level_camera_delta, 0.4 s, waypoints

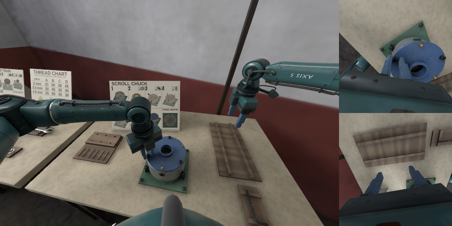R 283 320 386, 0 100 0, -6 0 -100, 71. L -84 395 261, 0 100 0, 83 0 56, 20. Base. Camera 521, 0 60 80, 100 0 0

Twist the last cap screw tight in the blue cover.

R500500499500500500500 L500500500500454500480 B500500500
